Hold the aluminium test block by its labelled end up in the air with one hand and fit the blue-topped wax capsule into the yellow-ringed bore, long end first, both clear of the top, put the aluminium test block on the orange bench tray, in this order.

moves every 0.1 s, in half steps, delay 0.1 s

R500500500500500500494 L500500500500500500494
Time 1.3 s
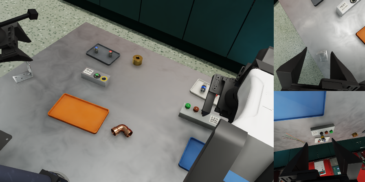C547 R569630345506585552405488531075 L424632407531588535531526409075

R496500501500496500500 L507500504505510503500
R488500505502490499494 L518500511512526509490
R482500508504484499500 L530498520521544516500
R477500509504478499493 L539498526526554519494
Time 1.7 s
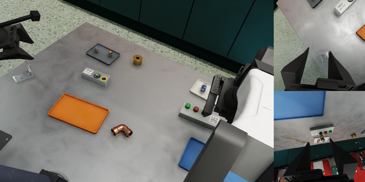C547 R568630346505585553404489527063 L426632408532588536521531407063

R473500510506474500500 L544500530530560520500
R470500511507470498494 L546500530532564522493
R468500513507468498500 L546500530532564522500
R468500513507468498494 L546500530532564522494
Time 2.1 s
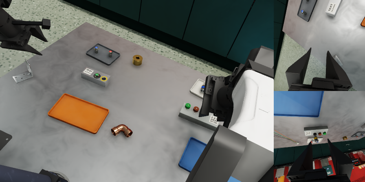C547 R563630347496583555401489511050 L434632413535585539480547414050

R468498513509468498500 L546502530532564522500
R468498515509468498494 L546502530533564523494
R468498515509468498500 L547500528532564522500
R468498515509468498500 L545500526532564522500
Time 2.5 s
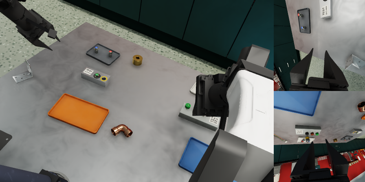C547 R557630349486581557401490490038 L443632419540582540442557441038

R468498513507466498500 L545500528532564522500
R468498513507466498500 L544502530532562522500
R468498513507468498500 L546502532532564522500
R466500512509468498500 L548502532532564522500
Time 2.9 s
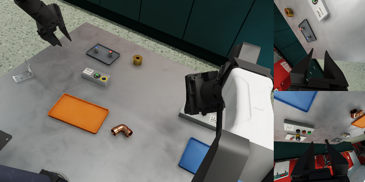C547 R551629352475578557405492470038 L451632423545581539418554481038

R466502512509468498500 L546502530532564522500
R466502512507468498500 L545504526530562522500
R468504513507468498500 L546504524530564522500
R468506513506470500500 L545502526530564522500
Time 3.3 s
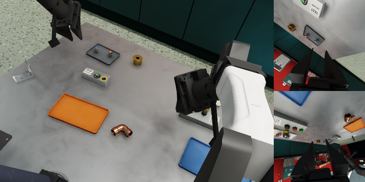C547 R545630354465576554413495451038 L460632429549580536413542527038

R470510511506472500500 L545506526529564524500
R473512510506474500500 L546514524529564524500
R475512508507476498500 L544528523528562521500
R479510509506478500500 L542540523528560521500
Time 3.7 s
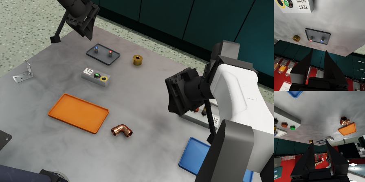C547 R540632355456575550423497437038 L469634434551580531428520567038

R482510508504482499500 L537546517524552518500
R484508506504484499500 L529542516519542515500
R489506503 L520532511514528510500
R493502502502494500500
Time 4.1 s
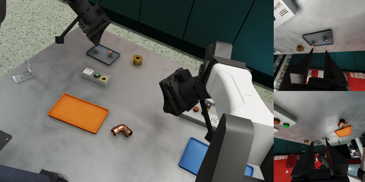C547 R536633356452574547430500429038 L475641437551582526451503587038

hold
L501502502
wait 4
L500514516499500496500
L499528529496500493500
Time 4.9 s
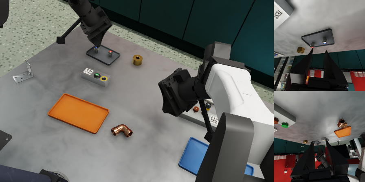C547 R536634356451574546431500428038 L476643438551582526455501589038

L501534527496502491500
L501534521498502493495
L501530513
L503524505
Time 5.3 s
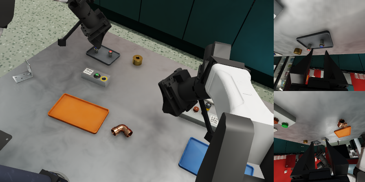C547 R536634356451574547431500428038 L476648442555580524455505589034

L501514502
hold
hold
hold
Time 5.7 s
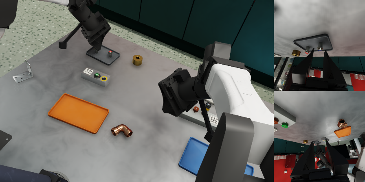C547 R536634356451574547431500428038 L476651443555580524455505589033

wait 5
L500506500500502498497
L498510500500502498494
L500510500
L500506500500500498500
hold
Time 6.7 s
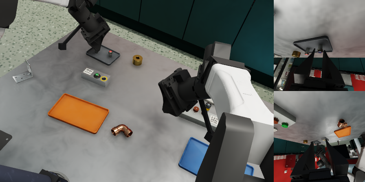C547 R536634356451574547431500428038 L475652442556580523455505589027

hold
hold
L501498502500500498473
hold
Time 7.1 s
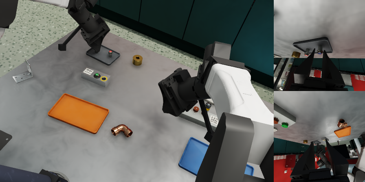C547 R536634356451574547431500428038 L475653442556580523455505589027

hold
hold
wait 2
L506474493500502498500
L510448484500504498500
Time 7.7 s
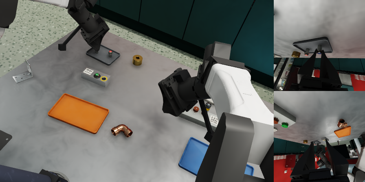C547 R536634356451574547431500428038 L475652442556580523455506589017

L521428466500506498500
L537426443500510500500
L549444419500516500500
L557468405500518500500
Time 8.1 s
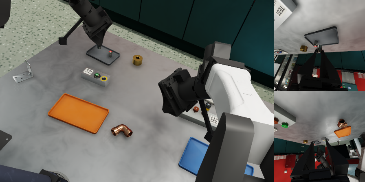C547 R536634356451574547431500428038 L480641435557579520460506591017

L561488396500520500500
L562498394500520502500
L562500392502520500500
L562500394502520500500
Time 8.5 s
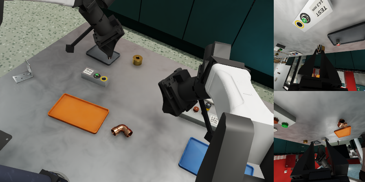C547 R536634356451574547431500428038 L492638415559580512473506596017

L559504395500518500500
L556510399500518500500
L549522411500516500500
L540534430502514499500
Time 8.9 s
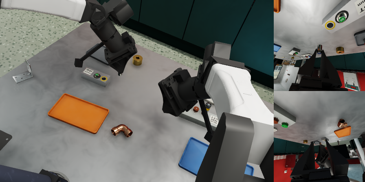C547 R536634356451574547431500428038 L503640396560580504485506599017

L530538448502510499500
L520536462
L512522478500502500500
hold
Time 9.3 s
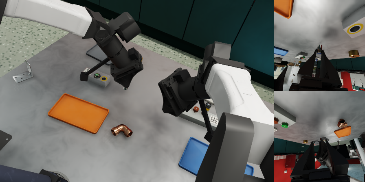C547 R536634356451574547431500428038 L508646386560580501491505599017

hold
L501504502
hold
hold
hold
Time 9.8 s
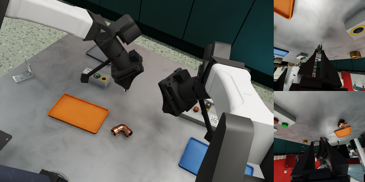C547 R536634356451574547431500428038 L508647386560580501491506599017

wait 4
L501514496
L502526492500498500500
L500530494
L501528494
L502522499
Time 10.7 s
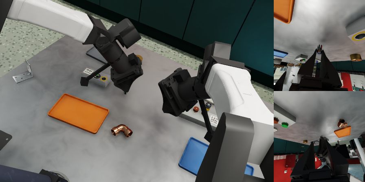C547 R536634356451574547431500428038 L508650385560580501491506599017

L502518500
L502512500
L500506500500498502517
L498506500
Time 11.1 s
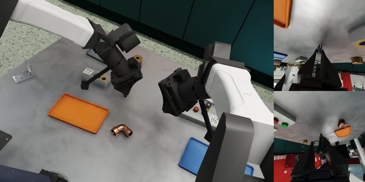C547 R536634356451574547431500428038 L508653384561579501491506599017

L498506500500500502500
hold
hold
hold
R480500522 L491476502
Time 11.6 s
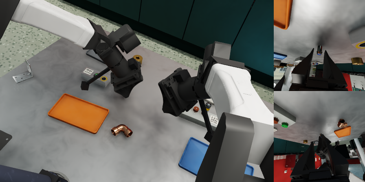C547 R536634356451574547431500428038 L508654384560580501490506599034

R458500543 L480450507500502500500
R441498562 L458434520500510500500
R433498572 L437436536500518498500
R425500578 L422446547499524498500
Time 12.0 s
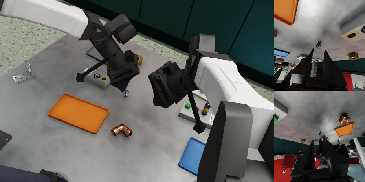C547 R528633364451574546431500427038 L503646387560580499493506600034

R421508577 L416458549499526498503
R427526568 L416474549499526498500
R438542559 L419486546499524498504
R456546545 L433502537499520498500
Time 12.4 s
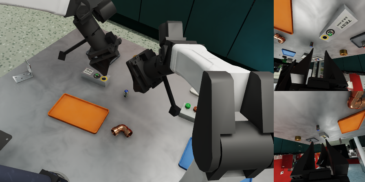C547 R514636377451574546431500427038 L487639396560580489510506599038

R469542533 L450510529499514498500
R483528518 L471510516
L488508505498504500500
R499504504
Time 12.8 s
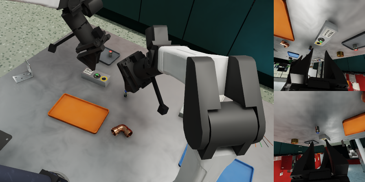C547 R509643382451574546431500427038 L479640401560579484517506598038

L499502498
hold
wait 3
L507512498503500497500
L513526497505500495500
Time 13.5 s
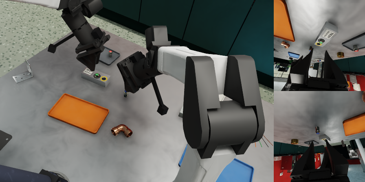C547 R509643382451574546431500427038 L479641401559579484518507598038

L513532499505500495500
L510530500503500497495
L504526501
L502520500
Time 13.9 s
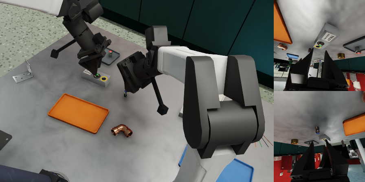C547 R509643382451574546431500427038 L481646401561578486518504598033

L502512499
hold
hold
hold
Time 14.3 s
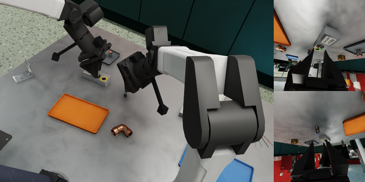C547 R509643382451574546431500427038 L481648401561578486518504598033

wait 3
L500506502502498500497
L500508502502498500494
L500508502
L501506502
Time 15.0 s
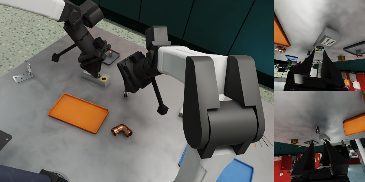C547 R509643382451574546431500427038 L481649401561578486518503598027

hold
hold
hold
L500504500500498500473
hold
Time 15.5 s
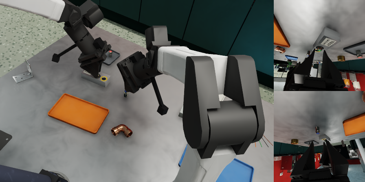C547 R509643382451574546431500427038 L481649401562578487518503598022

hold
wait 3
L500488502
L500474502
L500460498
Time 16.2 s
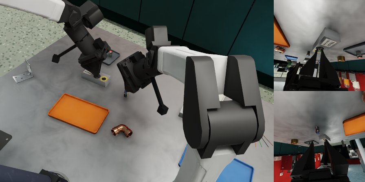C547 R509643382451574546431500427038 L481649401562578487517503598013

L500458494
L499468479
L498482467
L496496460500500502500
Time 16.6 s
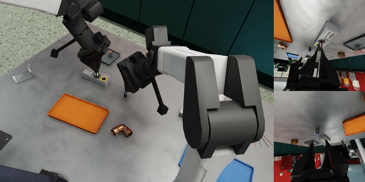C547 R509643382451574546431500427038 L481643399562578487517503598013

R500500502 L497506464
L499514473
L500516484
L500512492
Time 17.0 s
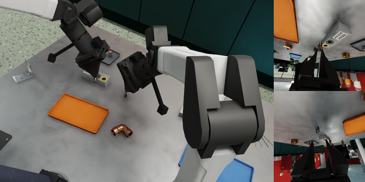C547 R509643382451574546431500427038 L480643392561578486518504598013

hold
hold
hold
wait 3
L501510502
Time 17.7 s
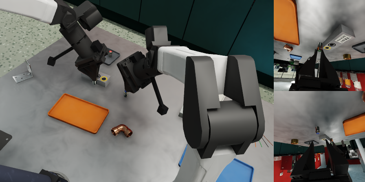C547 R509643382451574546431500427038 L480645391561578486518504598013

L500522500
L500530500500498498500
L500530500
L502522500
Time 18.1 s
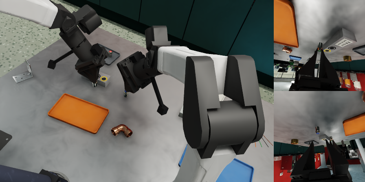C547 R509643382451574546431500427038 L480649391561578487517503598013

L502516500
hold
L502506500500500500514
L502502500
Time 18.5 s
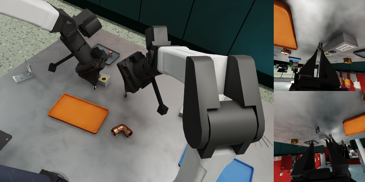C547 R509643382451574546431500427038 L480651391562578487517503598013

hold
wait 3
R496508507 L499482506500502500500
R490516514500502502500 L494464515500506498521
R487520517 L485464527499514498500
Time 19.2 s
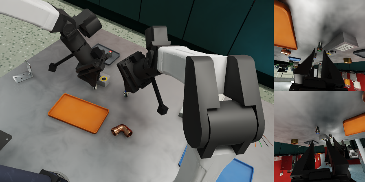C547 R509644383451574546431500427038 L480651392562578487517503598027

R487520517499502504500 L475478541499520498532
R488518516 L471492550499524498500
R489518512500502502500 L468498552497524495500
R492518508500502502500 L472512545497520495500
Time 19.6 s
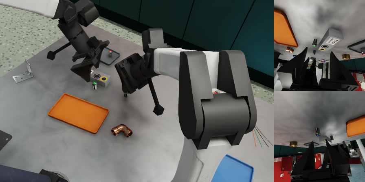C547 R507648385450573546431498428038 L476646399561577480528503596072

R496518507 L477526533497516497500
R497518505 L487536517498510500500
R497516503500500500495 L495536505498504500493
R500514502 L500532500
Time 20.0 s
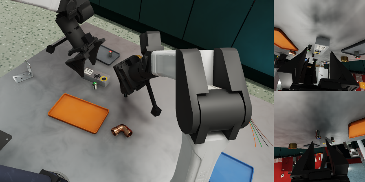C547 R506651386450573546430497428038 L472650405559576473538503592072

R500510500 L500526498
L502516499500502498500
R500504502 L502508499
hold
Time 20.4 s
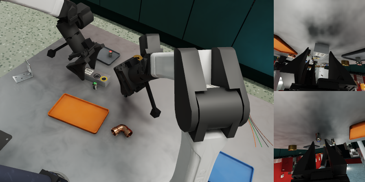C547 R506652387450573546431497428033 L472655405559576472538504592065

hold
hold
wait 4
R500504502500500500497 L501504502500498498490
R499508504500502502494 L503506505503496497484
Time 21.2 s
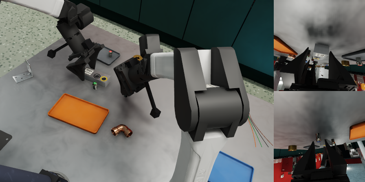C547 R506653387450573546431497428033 L472655405559576472539504592065

R499508504
R498508501
L501500502
hold
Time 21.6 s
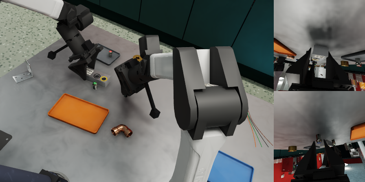C547 R506654387450573546430497429027 L472656406560575474537502593049

hold
R500502500498500500473 L502498500500500498460
L502498500500500498460
L500500500500500498461
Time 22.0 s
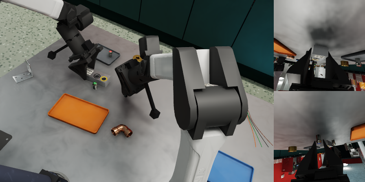C547 R506654387450573546430497429017 L472656406561575474537502593039

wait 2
R498502500500500500500 L500500500500500500500
hold
R500502500
hold
R500490500 L502490500
R500468500500496502500 L502472500
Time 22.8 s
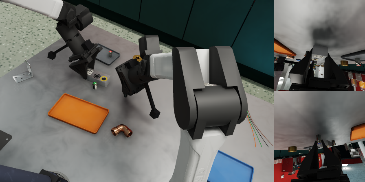C547 R505654387450573546430497429017 L472656406561575474537502593040

R497440497501492504500 L505450495
R493416496505486505500 L513432489
R489404493506480508500 L522428477500500494500
R483398494508472510500 L532434463498500493500
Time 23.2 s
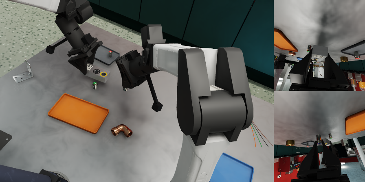C547 R505643387446572544434496425017 L472648405560576475537502593040

R479402493507468512500 L538444456496498491500
R477408494507468512500 L540454456
R472424497508472510500 L534462461498500491500
R462448505506478508500 L529470468
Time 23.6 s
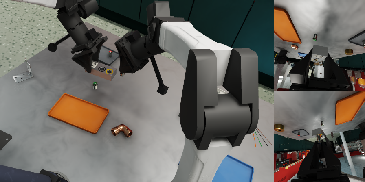C547 R500624386432565534452496412017 L479638397562574474536502593040

R460476511503486505500 L522478479
R462496511 L515486489500500494500
R473504508
R486504505
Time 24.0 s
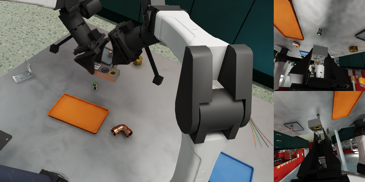C547 R494621387429563531458496410017 L480637394563573474536503593040

R495502505
hold
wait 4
R499506506502500500500
R496516507
